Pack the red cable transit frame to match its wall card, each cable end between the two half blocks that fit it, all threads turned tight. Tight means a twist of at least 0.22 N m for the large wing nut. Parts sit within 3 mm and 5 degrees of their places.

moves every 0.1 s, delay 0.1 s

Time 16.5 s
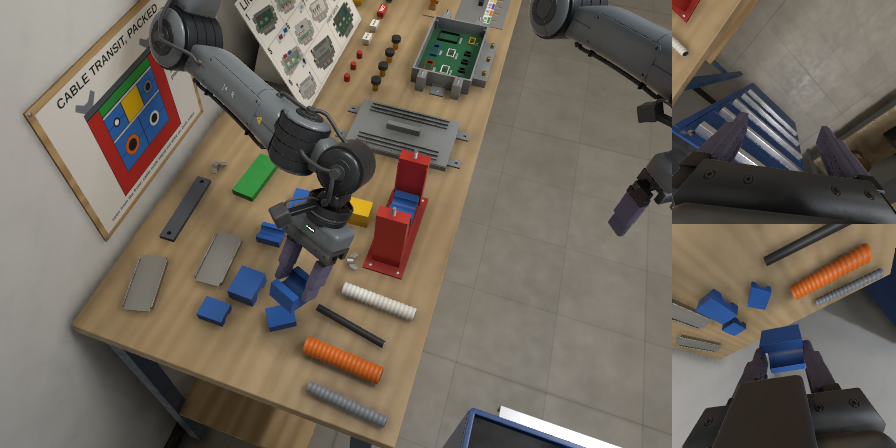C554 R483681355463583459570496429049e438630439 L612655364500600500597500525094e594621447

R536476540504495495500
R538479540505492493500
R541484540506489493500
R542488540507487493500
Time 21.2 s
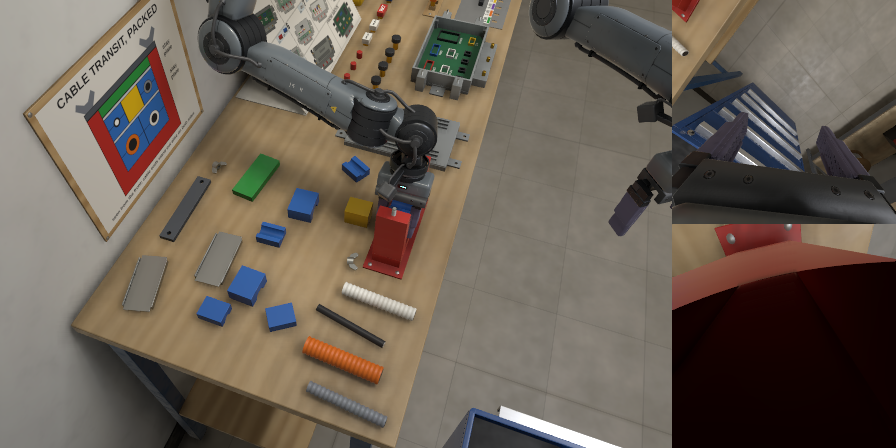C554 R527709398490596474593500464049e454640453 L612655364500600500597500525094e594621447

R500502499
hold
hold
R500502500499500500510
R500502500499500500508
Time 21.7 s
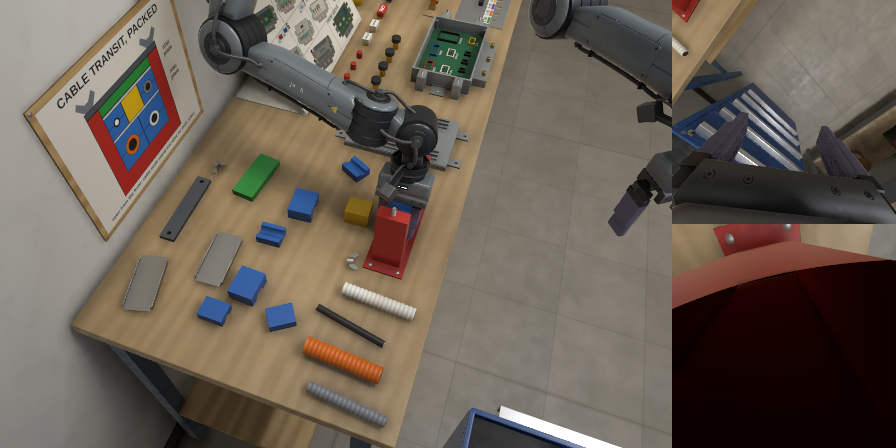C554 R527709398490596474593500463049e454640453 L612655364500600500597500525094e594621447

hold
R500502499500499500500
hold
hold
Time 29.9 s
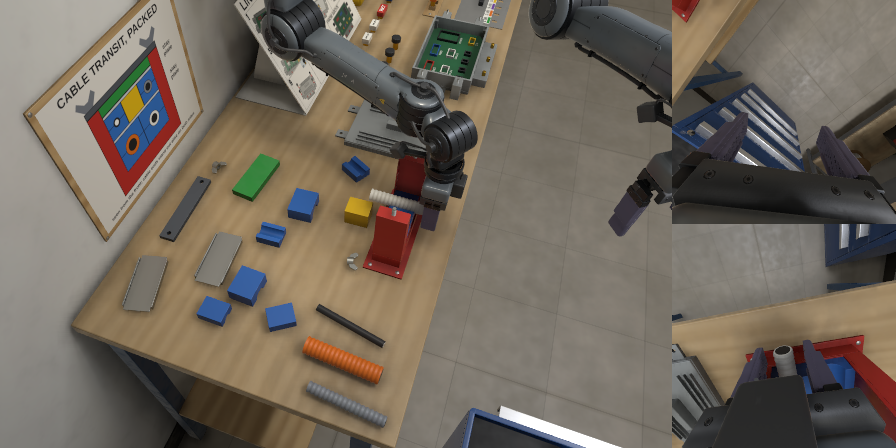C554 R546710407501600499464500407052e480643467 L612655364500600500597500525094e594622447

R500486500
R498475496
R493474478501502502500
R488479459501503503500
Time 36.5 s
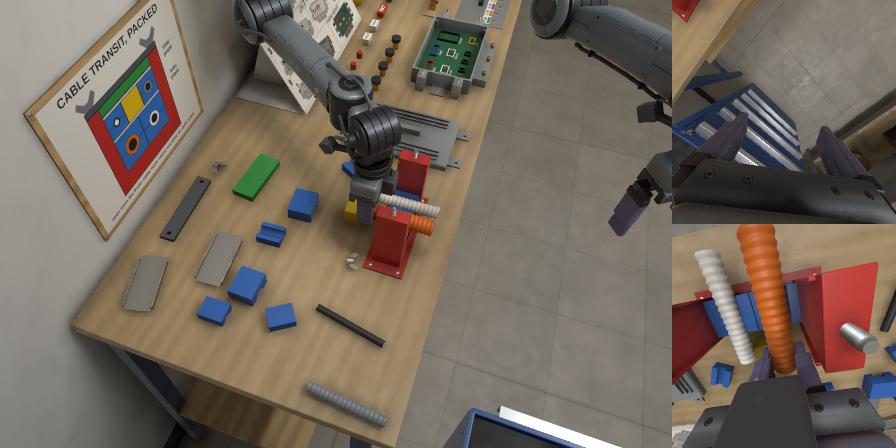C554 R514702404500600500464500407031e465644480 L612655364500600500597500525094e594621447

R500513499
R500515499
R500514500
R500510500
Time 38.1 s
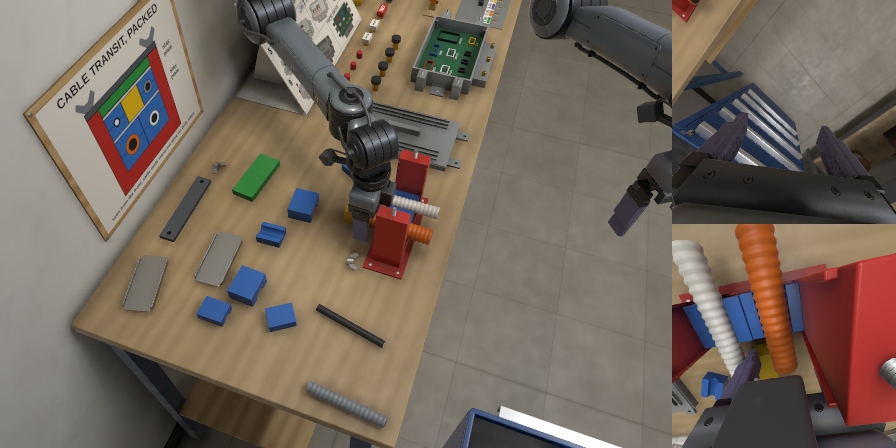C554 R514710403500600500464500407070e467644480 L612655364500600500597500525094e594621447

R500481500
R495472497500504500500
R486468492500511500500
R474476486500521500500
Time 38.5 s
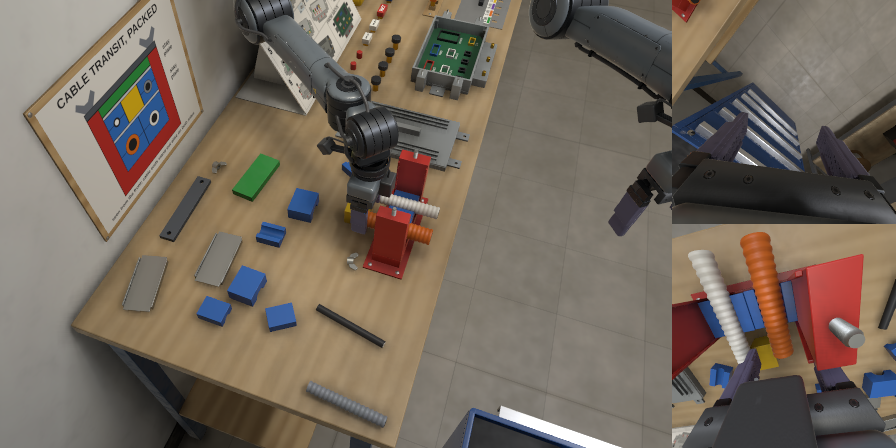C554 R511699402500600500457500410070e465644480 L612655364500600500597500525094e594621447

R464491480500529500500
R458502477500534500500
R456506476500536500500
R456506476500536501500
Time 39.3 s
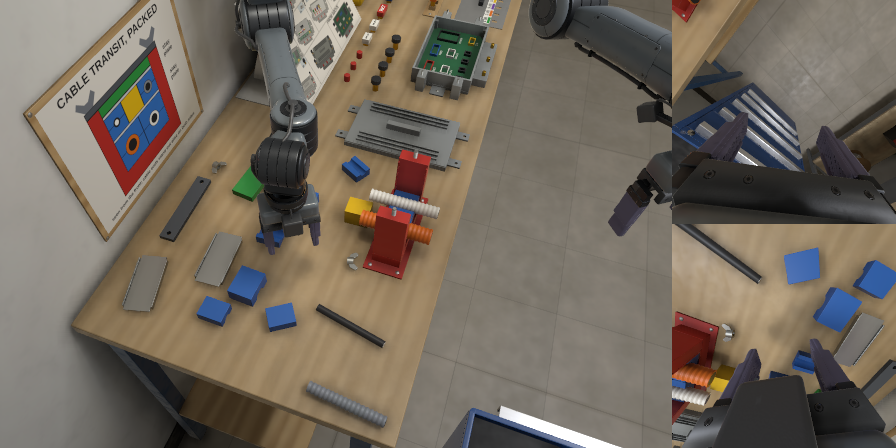C554 R476700384501600500401501485070e467644474 L612655364500600500597500525094e594621447

R458505477500534501500
R464504480500529500500
R473504485500522500500
R484503491500513501500
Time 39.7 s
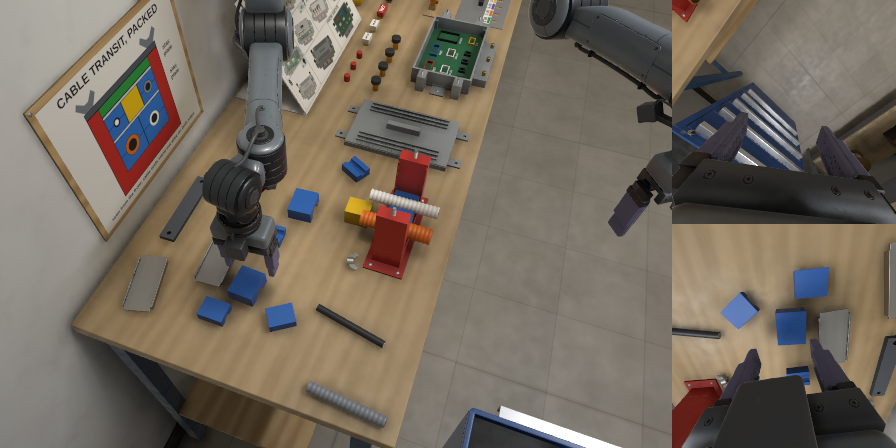C554 R458702374501600500406501535070e468643461 L612655364500600500597500525094e594621447

R493501496500505501500
hold
hold
R500509501
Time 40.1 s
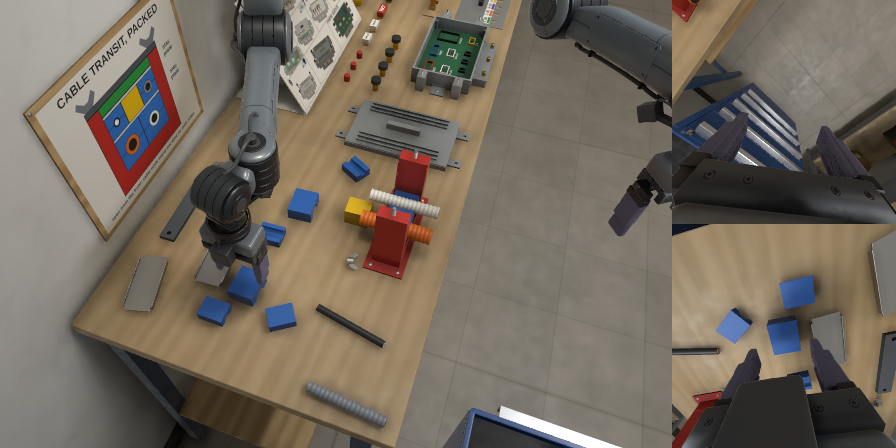C554 R456703373500600500408500539070e468643460 L612655364500600500597500525094e594621447

R500519500
R501524500
R500523500
R500520500
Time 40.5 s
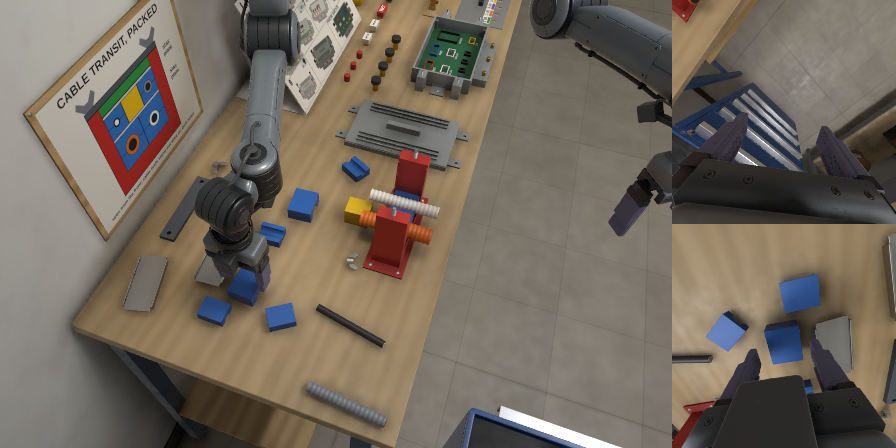C554 R456711373500600500408500539070e471643459 L612655364500600500597500525094e594621447

R500516501
R500509500
R500503500
hold
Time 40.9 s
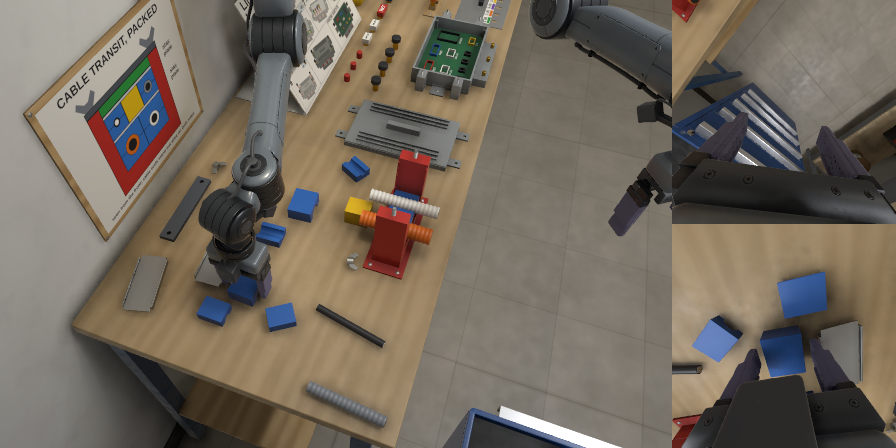C554 R456717373500600500408500539070e474642458 L612655364500600500597500525094e594621447

hold
R500500500500500500460
R500500500500500500460
R500500500500500500460
hold
R500500500500500500460
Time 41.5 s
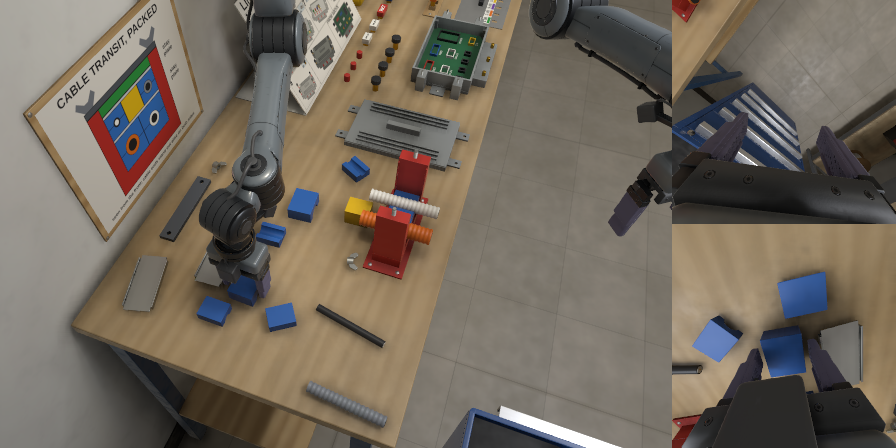C554 R456717373500600500408500539057e474642458 L612655364500600500597500525094e594621447

R500500500500500500460
R500500500500500500490
R500500500500500500490
R502492501499500500490
R504479502
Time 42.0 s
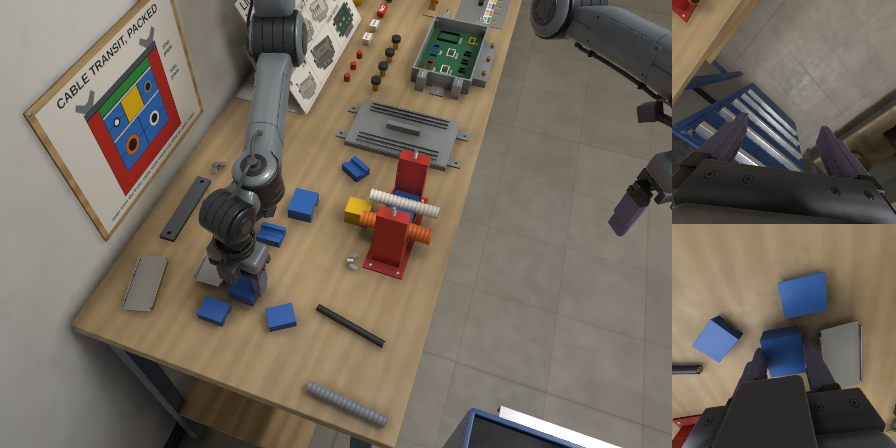C554 R456716373500600500408500539050e474642458 L612655364500600500597500525094e594621447

R511467506498500500500
R521459512497499500500
R532459519496497500500
R539463523496495499500
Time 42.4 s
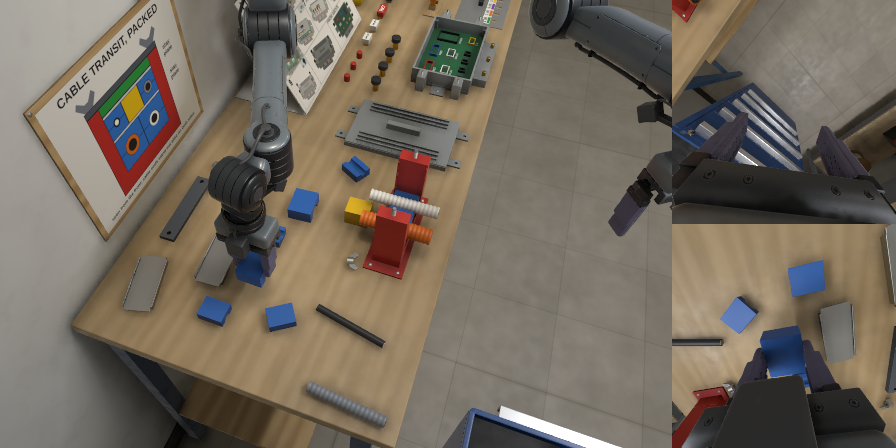C554 R463701377499600495408501538050e469644465 L612655364500600500597500525094e594621447

R544469526496495499500e475499521
R547473527497496499500e471497513
R548476529499497499500
R549479530500498498500
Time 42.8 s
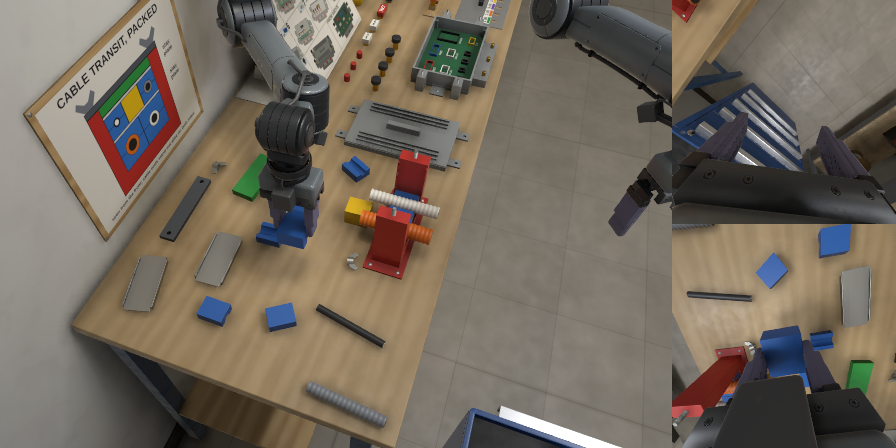C554 R483687388501599490405504532050e458643475 L612655364500600500597500525094e594621447

R550481530501500498500
R552482529502501497500
R552482527503502497500
R554483527504503497500
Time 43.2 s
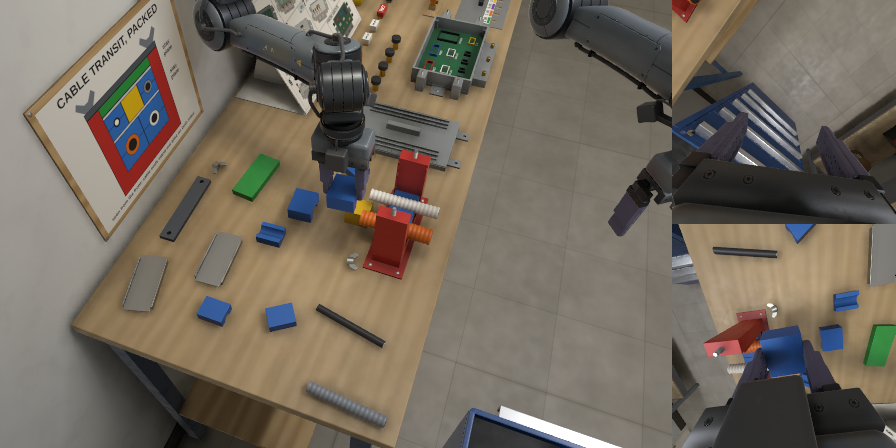C554 R505679401504600491405506532050e449641471 L612655364500600500597500525094e594621447

R553485525504503496500
R553486522504503496500
R543495516502501497500
R525509508
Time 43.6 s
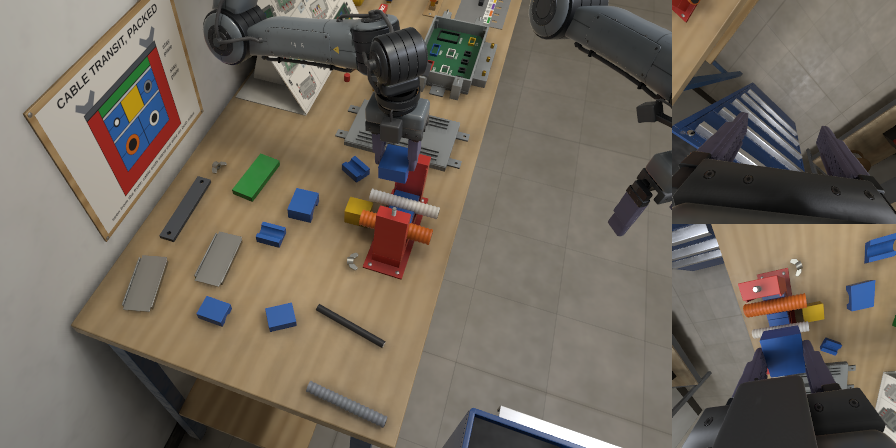C554 R530673411509600496407509536050e457642462 L613655364500600500597500525094e594621447

R510514504
R502508501500500499500
hold
hold
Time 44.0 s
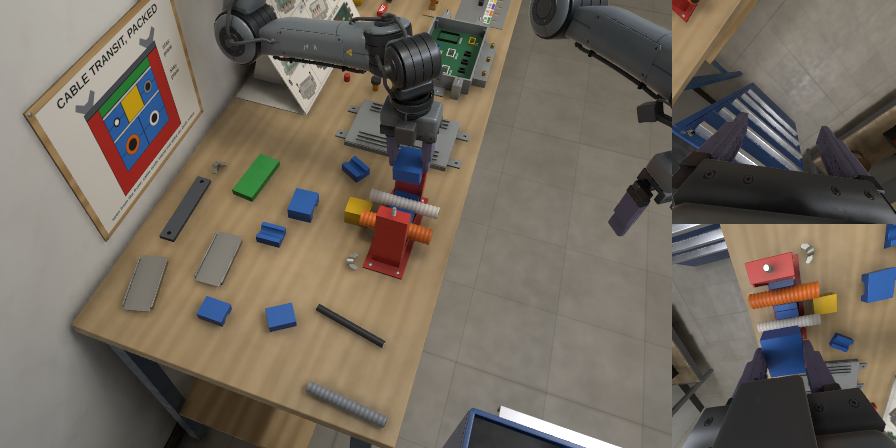C554 R532677412510599496407510536050e459643464 L612655364500600500597500525094e594621447

hold
R500504499
R500509499
R500508500
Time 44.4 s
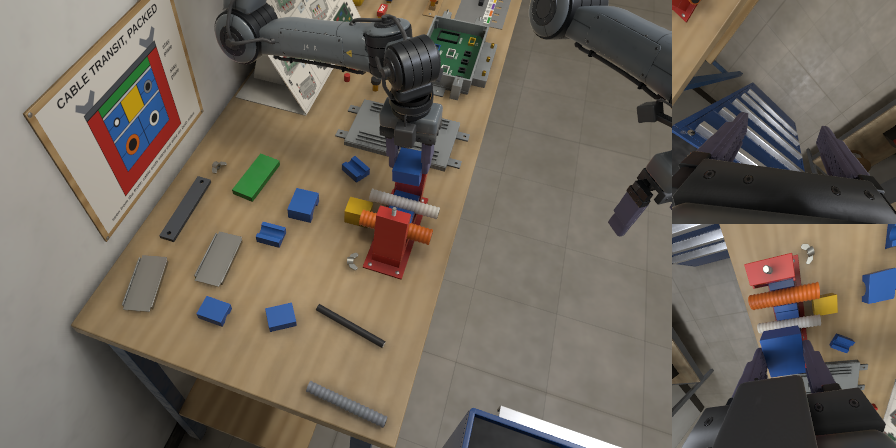C554 R532679412510599496407510536050e460643465 L612655364500600500597500525094e594621447

R500505500
R499503500
R498503500501500500500
R499504500502500504500
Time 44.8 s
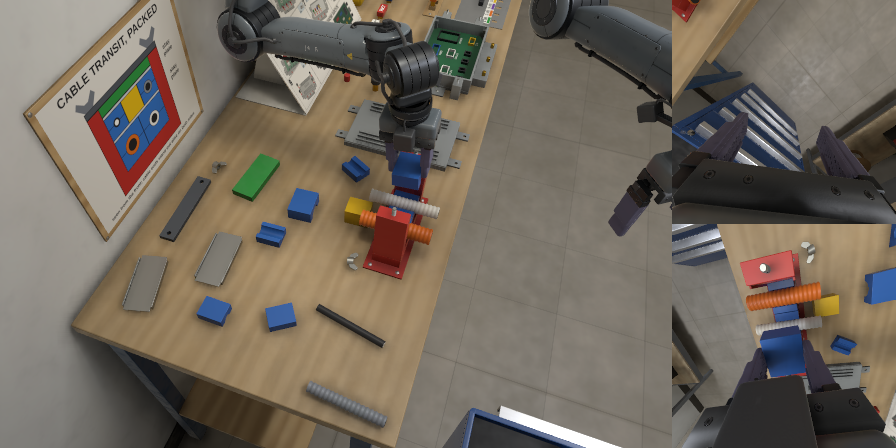C554 R532680412510599497407510536050e460643467 L612655364500600500597500525094e594621447

R501507500503500508500
R501511499502500507500
R502515500502500504500
R502520502
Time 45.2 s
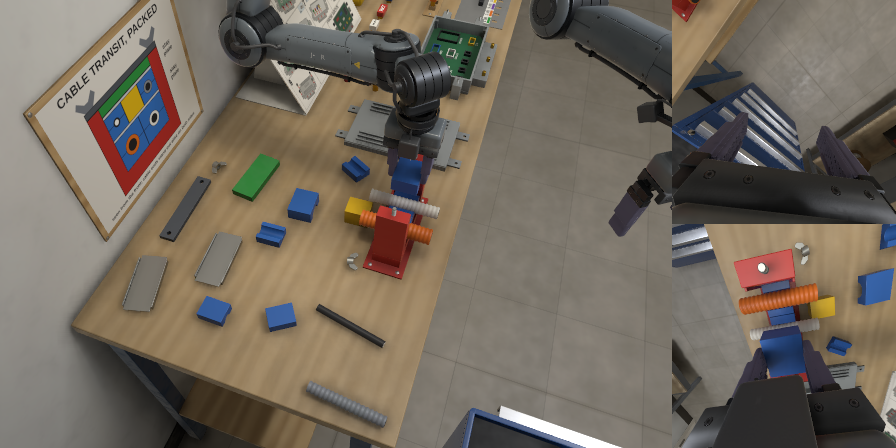C554 R532684412501600500407501536050e461643462 L612655363500600500597500525094e594621447

R501524501
R501527501
R501527501
R501521501
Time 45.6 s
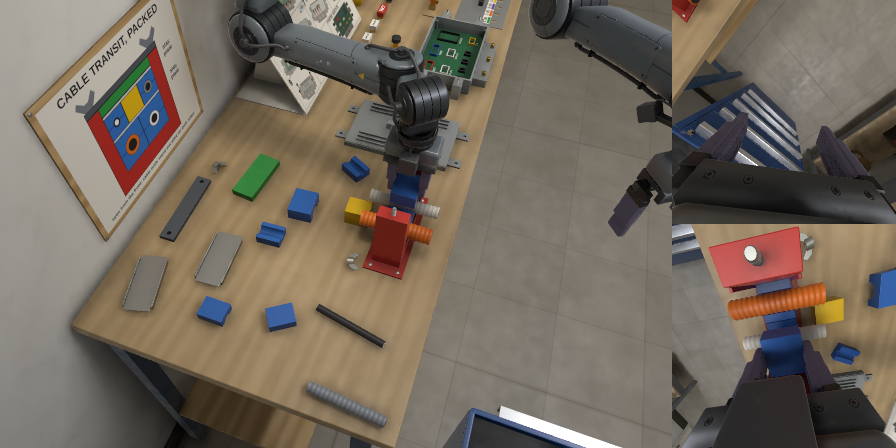C554 R533695412500600501407500536050e465644466 L612655364500600500597500525094e594621447

R501514501
R500509501
R500506501
hold
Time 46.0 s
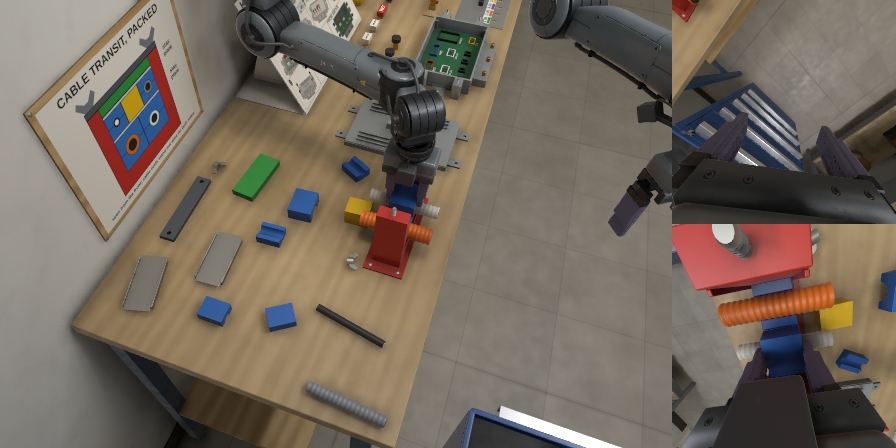C554 R533701412500600501407500536050e468644471 L612655363500600500597500525094e594621447

hold
R501501501500500500520
hold
hold
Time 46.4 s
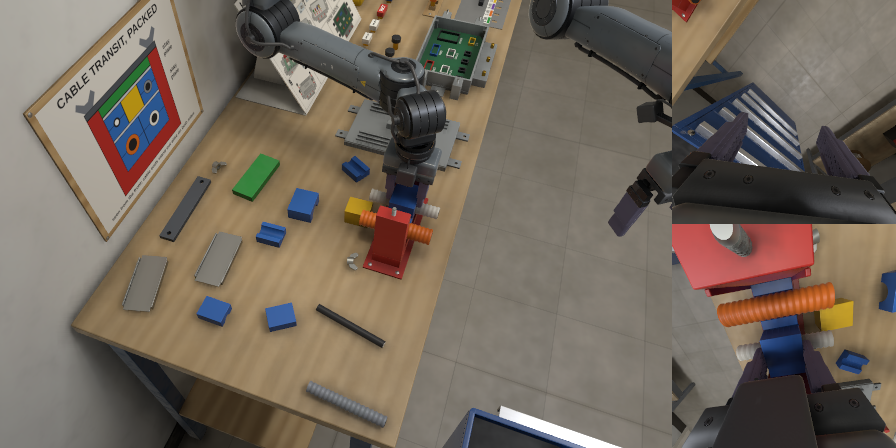C554 R533701412500600500407500536050e468644470 L612655363500600500597500525094e594621447

hold
hold
hold
R499498499
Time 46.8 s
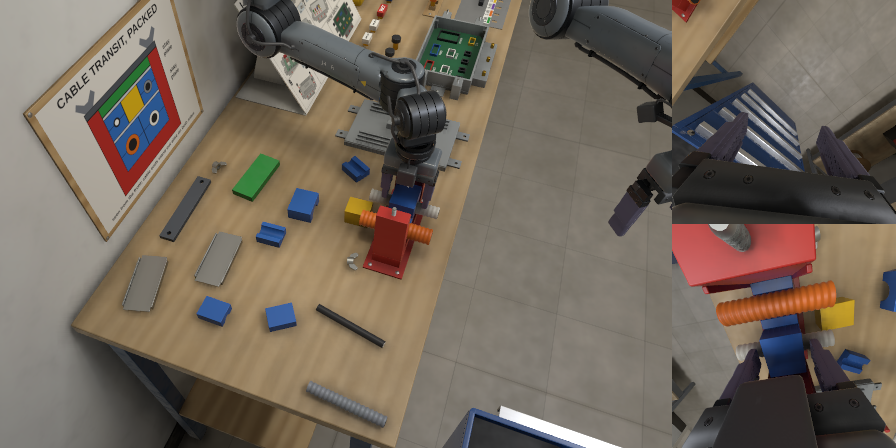C554 R533702413500600500407500536070e469644471 L612655364500600500597500525094e594621447

R499487500
R496476501
R480477503502499499500
R462486505503498499500
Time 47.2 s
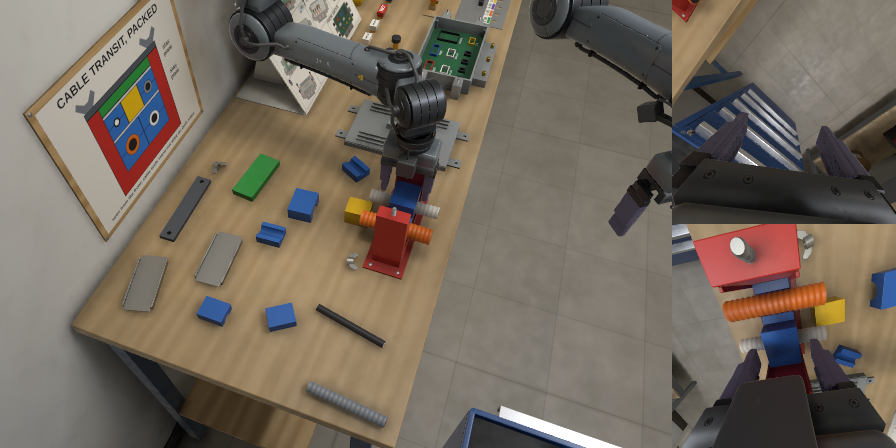C554 R529694413501600501406500535070e463644469 L613655363500600500597500525094e594621447

R450499508504498499500
R446509508504498499500e482497535
R446513509504498499500e489496537
R445514508504498499500
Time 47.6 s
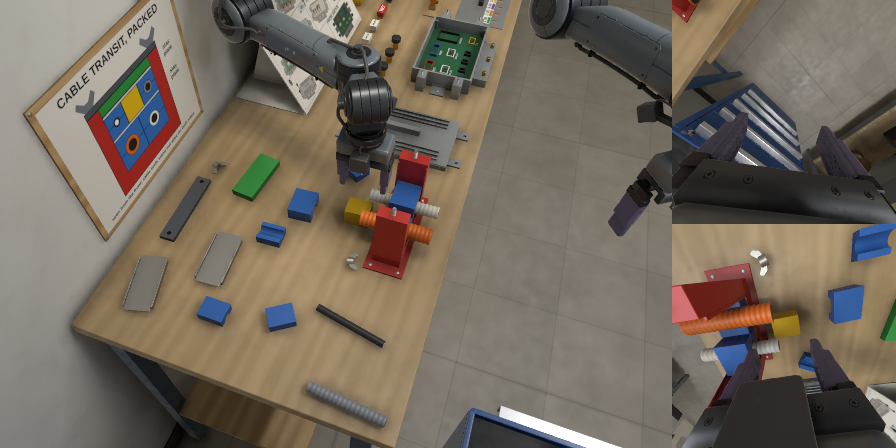C554 R509695416503600506406500533070e456643480 L612655364500600500597500525094e594621447

R447513508504498499500
R451513507503498500500
R461510505502498500500
R472507504502499500500
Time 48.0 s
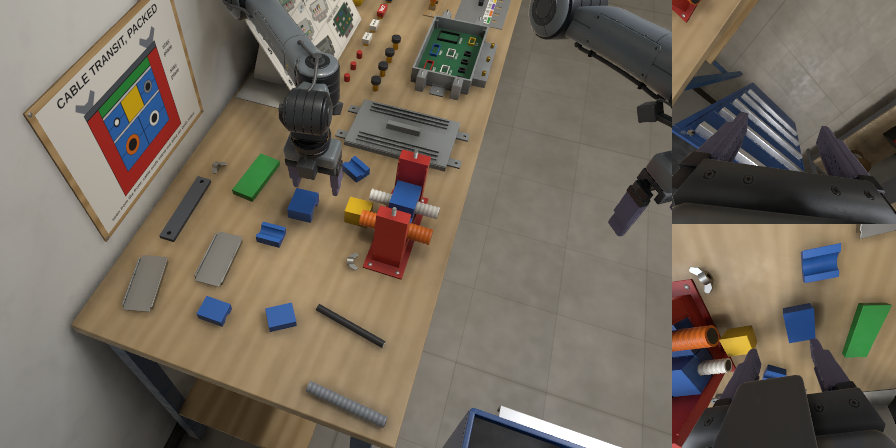C554 R487701420504599512405500530070e458641495 L612655364500600500597500525094e594621447

R486504502
hold
R500500500
hold
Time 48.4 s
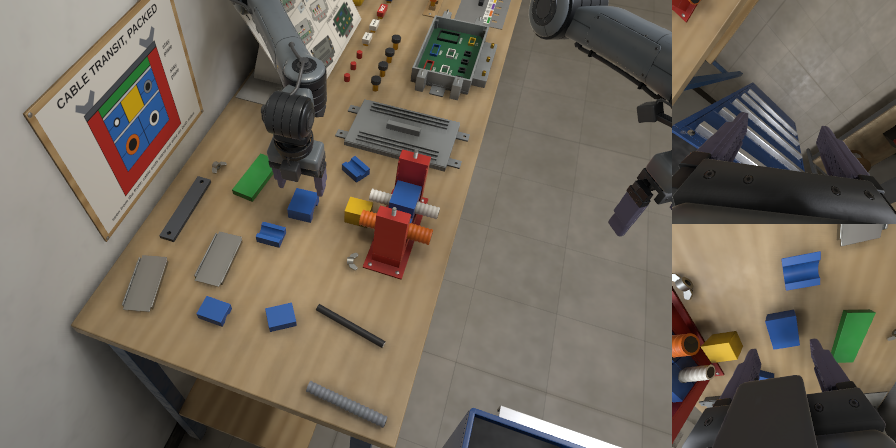C554 R482702421504599513404500530070e460640498 L612655364500600500597500525094e594621447

R500503500
R500515500
R500527499
R501530499
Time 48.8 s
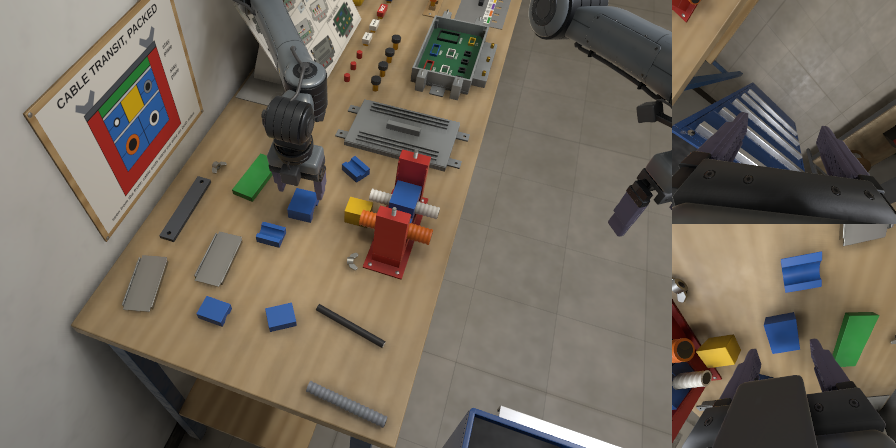C554 R482708421504599513404500529070e465640498 L612655364500600500597500525094e594621447

R500526500
R500516500
R500505500
hold
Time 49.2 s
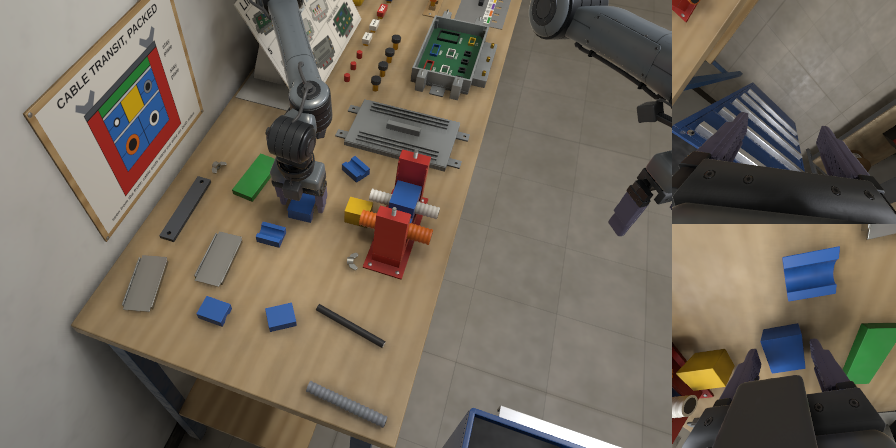C554 R482716421504599513404500530070e471641498 L612655364500600500597500525094e594621447

hold
R500500500500500500460
R500500500500500500460
R500500500500500500460
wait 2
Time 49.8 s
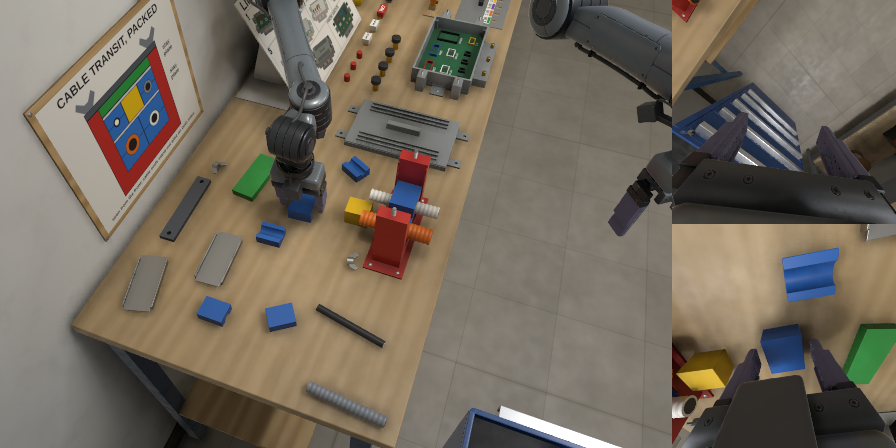C554 R482715421504599513404500529070e471641498 L612655364500600500597500525094e594621447

R500500500500500500460
R500500500500500500460
R500500500500500500490
R500498499500499500490
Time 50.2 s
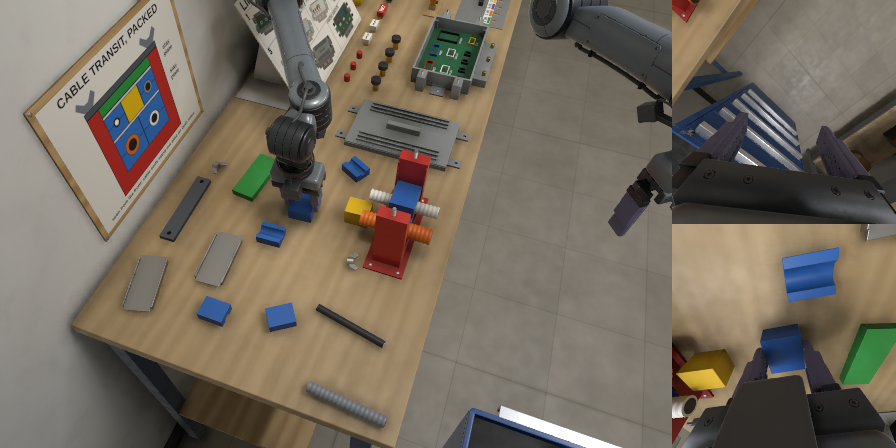C554 R482716421504599513404500529050e471641498 L612655364500600500597500525094e594621447

R501486497500494500490
R502474492499487501500
R505467481497476502500
R510464470494467502500
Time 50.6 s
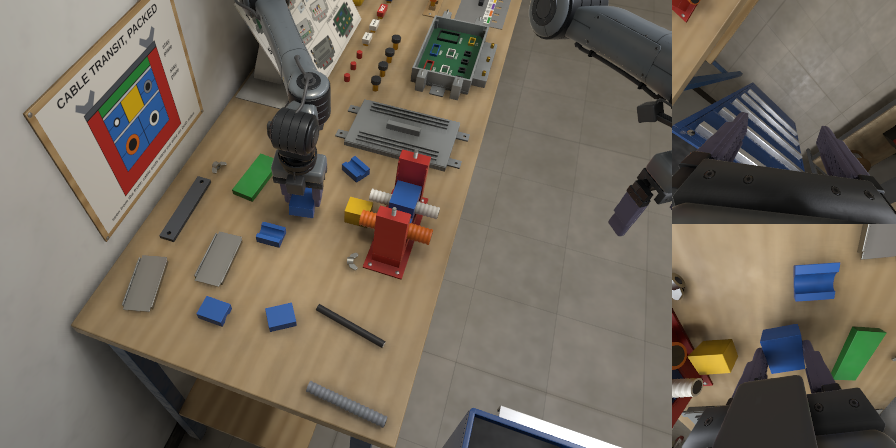C554 R483706417500599511400499509050e460641494 L612655364500600500597500525094e594621447

R515464463491463500500
R519466462489463498500
R524466465489463497500
R527464470490463497500
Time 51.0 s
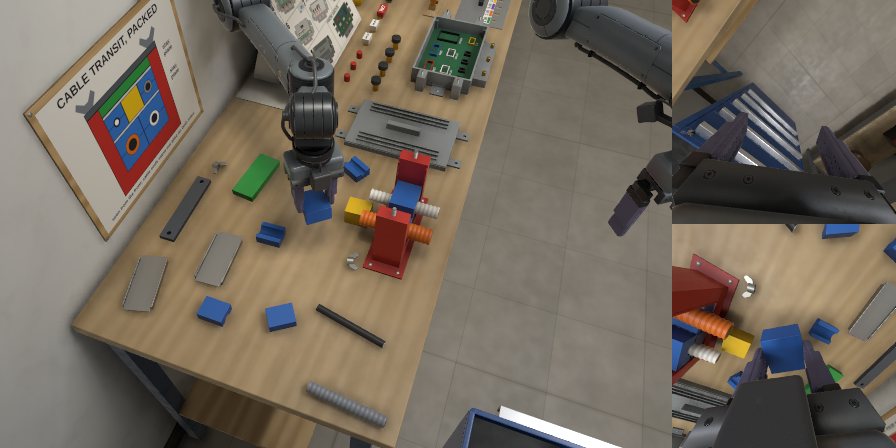C554 R491690400499600495411497454050e456642485 L612655364500600500597500525094e594621447

R530465479493463497500
R532467488495462497500
R532472496497462498500e520503491
R530476501498462500500e518502491
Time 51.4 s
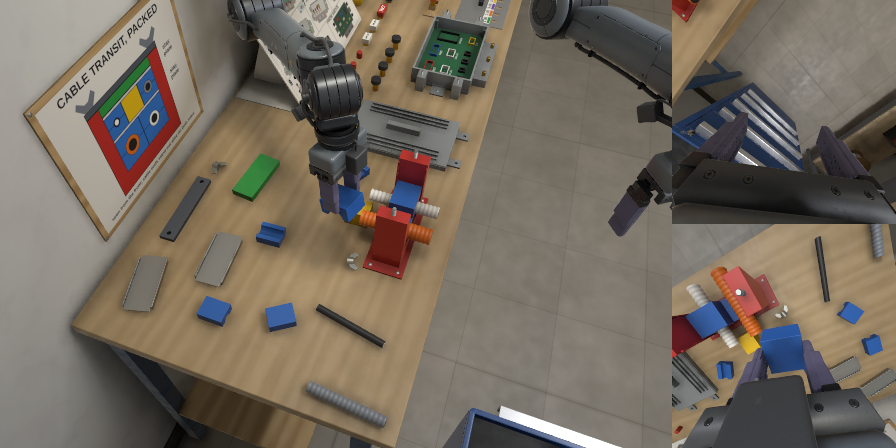C554 R503677394507599488445494417050e462643481 L612655364500600500597500525094e594621447

R528480505499461502500
R526485507500461502500
R524489508499462502500
R521492507498462503500
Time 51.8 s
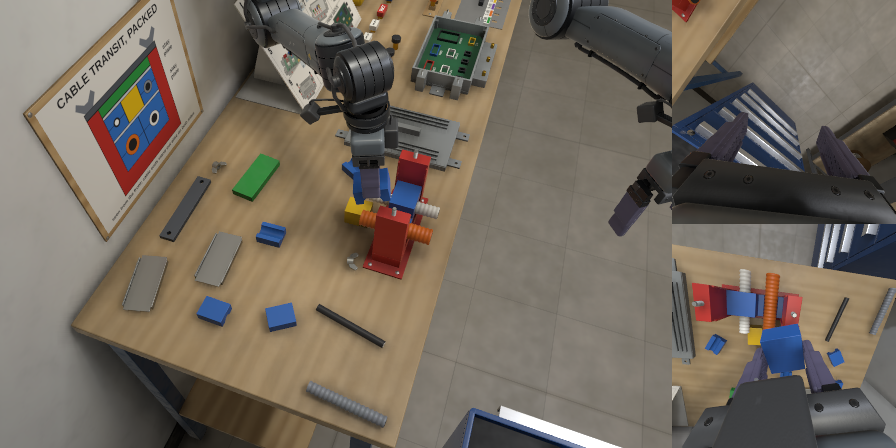C554 R516669397511599493508492401050e472644477 L612655364500600500597500525094e594622447

R519495507498462504500
R517497505497462505500
R515500504496462505500
R512504503495463505500
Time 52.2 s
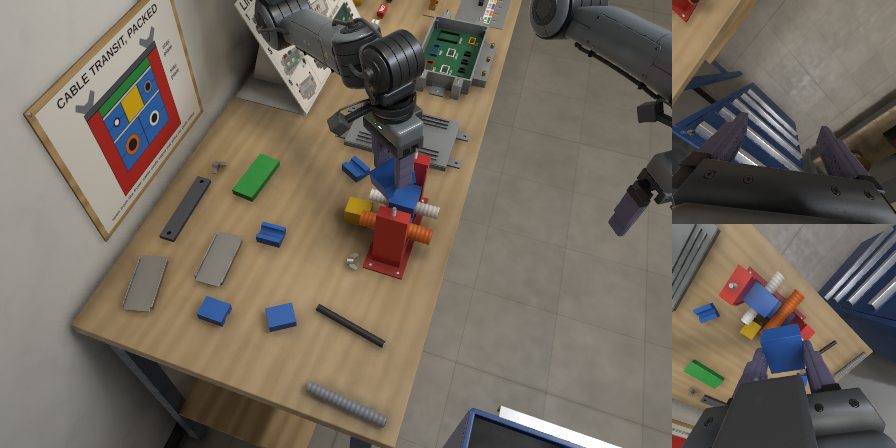C554 R523667399507600493556490418050e476644476 L612655364500600500597500525094e594622447

R510507502492464505500
R507510500490467505500
R504516500493477504500
R502520500496488502500
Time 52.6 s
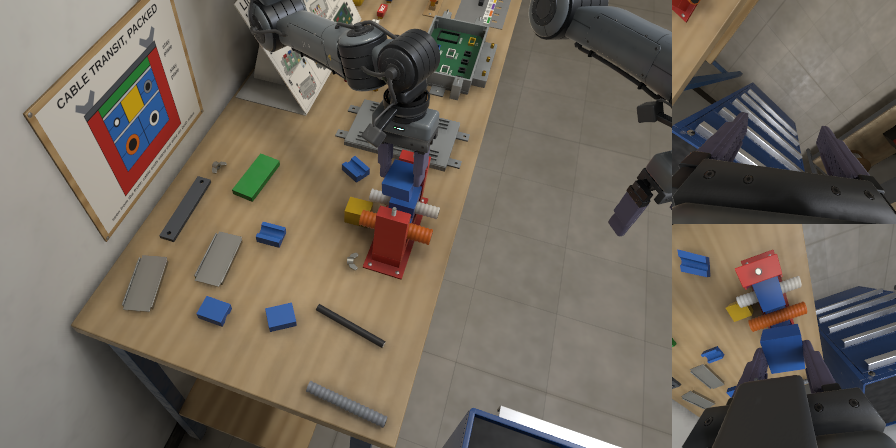C554 R527672399504599484591490461050e471644475 L612655364500600500597500525094e594622447

R501513500
hold
hold
hold
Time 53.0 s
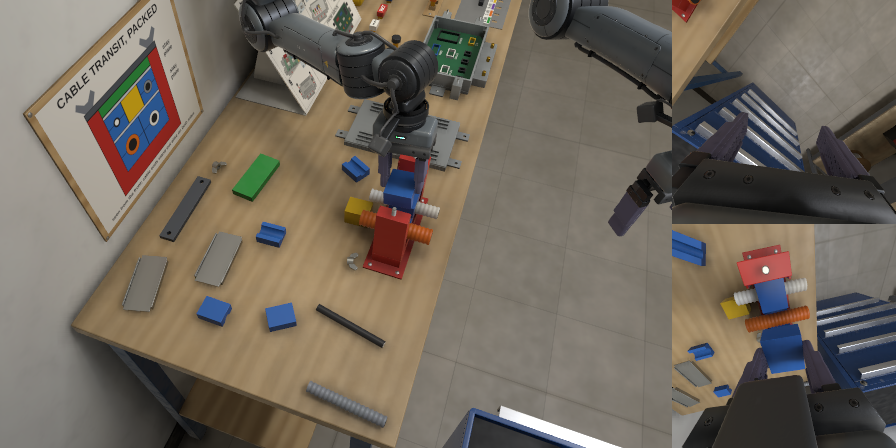C554 R527676399505598483593489464050e469644475 L612655364500600500597500525094e594622447

R499505499
R499509499
R500508500
R500506500
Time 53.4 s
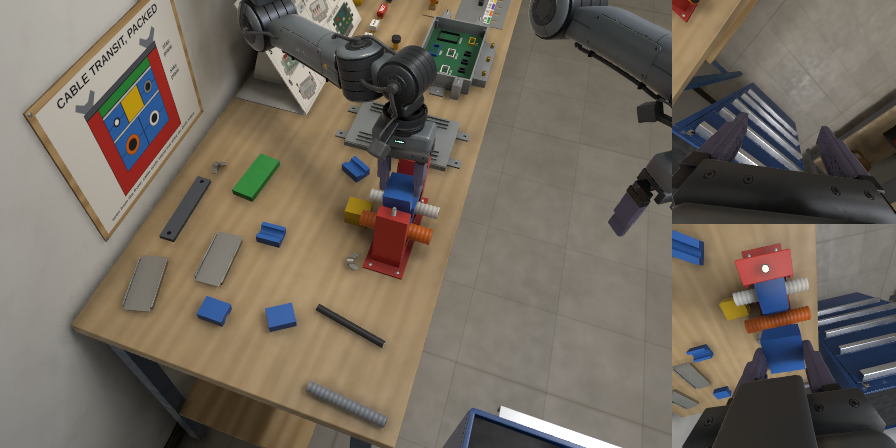C554 R527679399505598483593490464050e468644475 L612655364500600500597500525094e594622447

R499503500
R498502501501500501500
R500504500502500504500
R501507499503500508500
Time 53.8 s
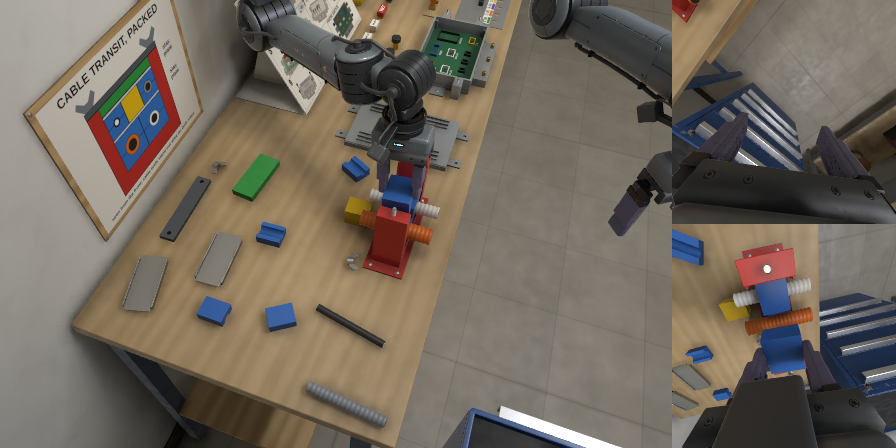C554 R527680399503599484593491464050e467644475 L612655364500600500597500525094e594622447

R501511498502500507500
R500515498501500504500
R500521499
R500525498
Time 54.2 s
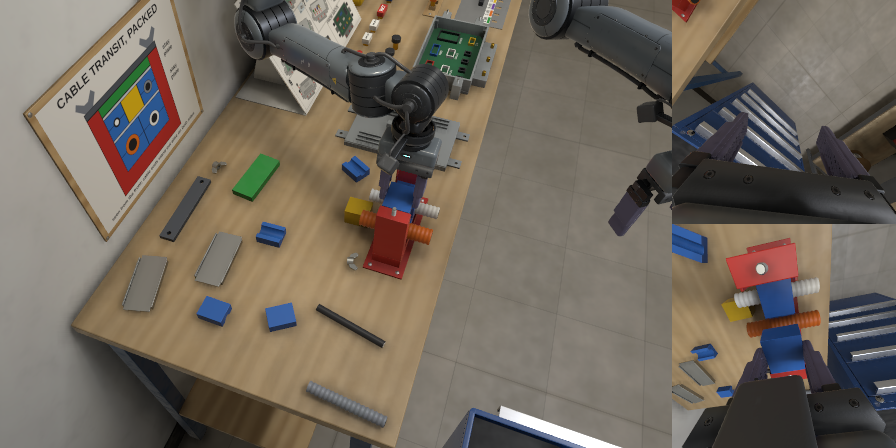C554 R527687398495599487593500464050e467644468 L612655364500600500597500525094e594622447

R500527499
R499526499
R499520499
R500514498
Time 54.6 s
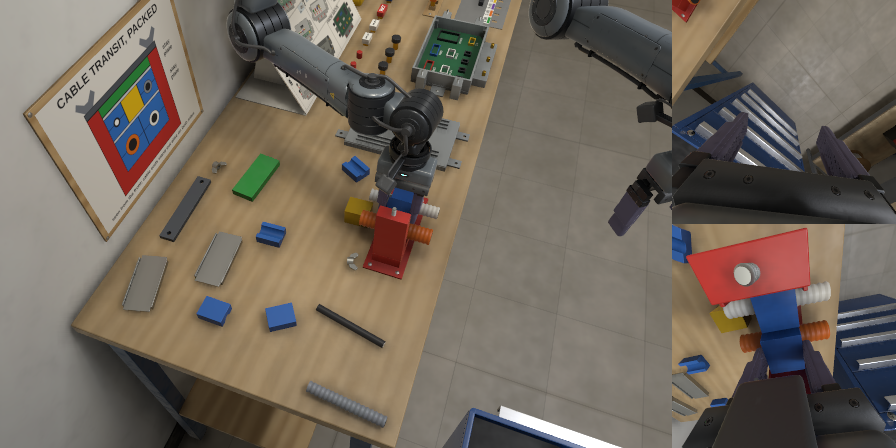C554 R527697398495599487593500464050e464644466 L612655364500600500597500525094e594622447

R500509498500500500500
R500505499
R499502499
hold
hold
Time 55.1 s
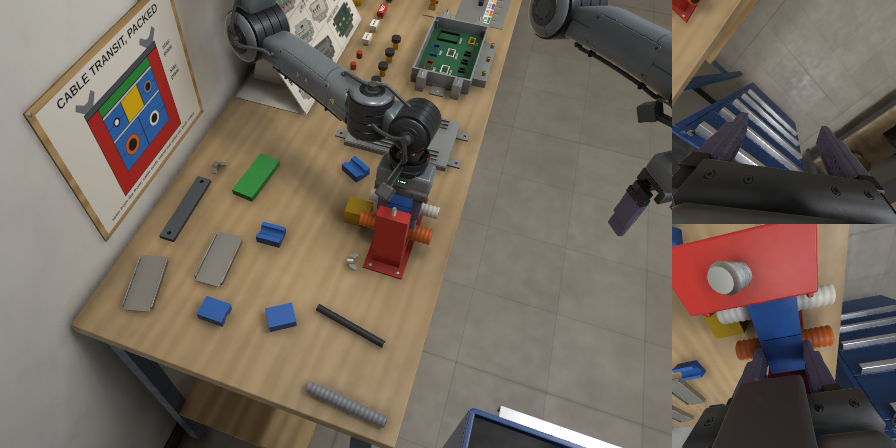C554 R527700398495599487593500464050e464643466 L612655364500600500597500525094e594621447

R499502499500500500528
hold
hold
hold
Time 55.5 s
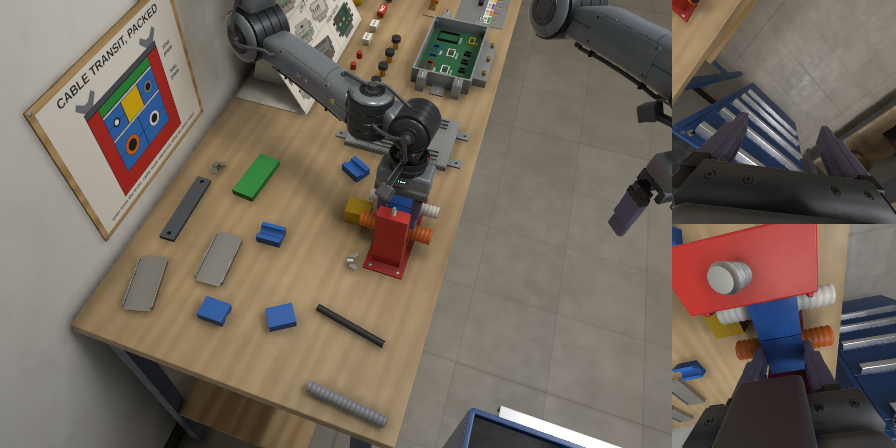C554 R527701398495599487593500464058e464643466 L612655364500600500597500525094e594622447

hold
hold
R501492500
R501479500
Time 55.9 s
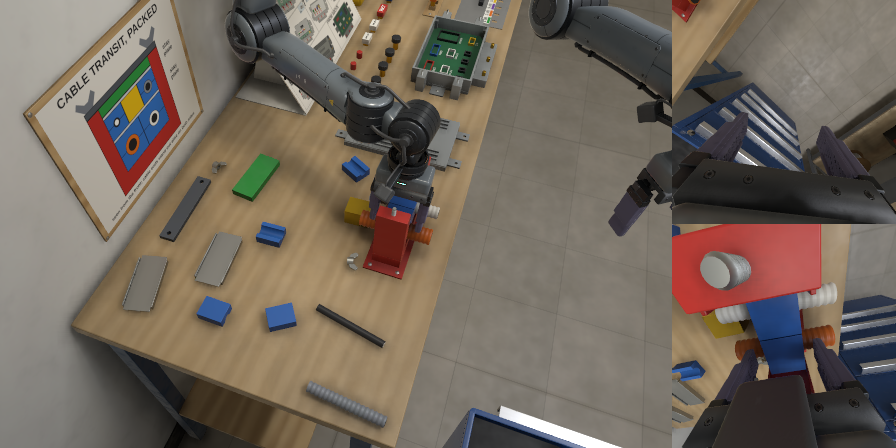C554 R527700398495599487593500464078e464644466 L612655364500600500597500525094e594622447

R500467500
R500459500
R499456500500502501500e509500504
R496455500500504501500
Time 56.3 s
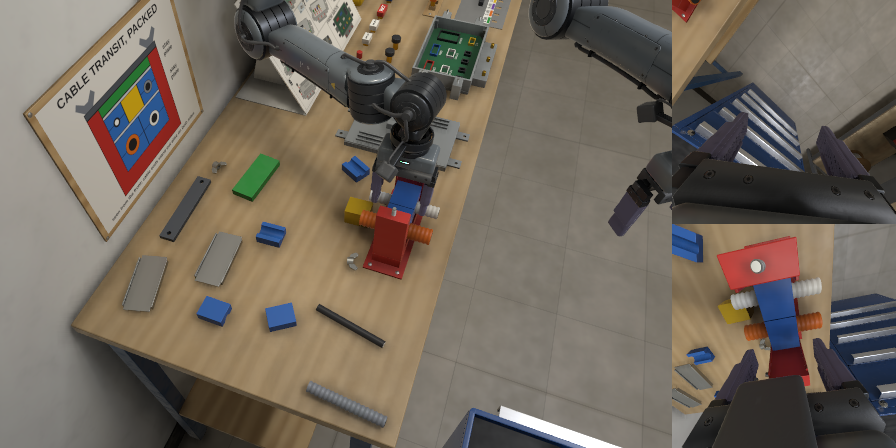C554 R527685398495599487593500464078e467644468 L612655364500600500597500525094e594622447

R486463499500513500500
R474477498501526499500
R465494497502534499500
R462508496502537499500
